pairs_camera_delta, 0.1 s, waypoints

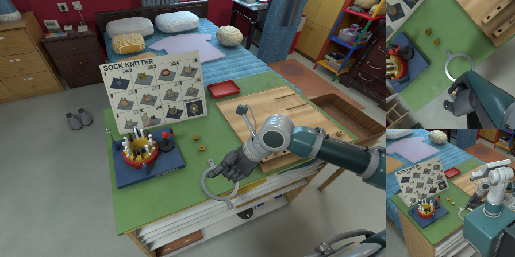R 60 136 566, -81 57 12, 31 26 91, 9, tips 15 30 125, 15 64 125, 7 44 74, -10 40 66, -21 39 60. Base. Head -20 47. Camera 649, 0 -68 -73

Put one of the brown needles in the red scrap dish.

position x=-13 y=-6 z=+2 rotation rx=-0.4 ry=+0.0 rz=+1.0 grip=+1 thumb thumb_x=+0 thumb_y=+0 thumb_z=+0 index index_x=+0 index_y=-1 index_z=+0 middle middle_x=+0 middle_y=+0 middle_z=+0 ring ring_x=+0 ring_y=+0 ring_z=+0 little little_x=+1 little_y=+1 little_z=-1 | base forward=+0 left=+0 turn_left=+0.0 | head pan=-0.5 tilt=+0.1
